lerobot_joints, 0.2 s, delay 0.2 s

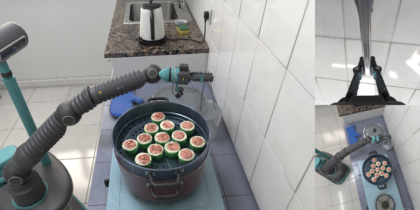R joints -54 41 35 -36 23 28, 622 691 297, 75 65 -9, -66 74 -12, 13. Torso joints 154. Camera 1073 -108 852, -54 58 -61, 75 67 -3
{"j1.pos": -54.4, "j2.pos": 40.6, "j3.pos": 35.1, "j4.pos": -36.0, "j5.pos": 23.4, "j6.pos": 27.9, "grip.pos": 14, "t1.pos": 154.0}

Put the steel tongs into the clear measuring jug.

{"j1.pos": -54.2, "j2.pos": 42.8, "j3.pos": 39.2, "j4.pos": -35.9, "j5.pos": 24.3, "j6.pos": 29.4, "grip.pos": 1, "t1.pos": 154.0}
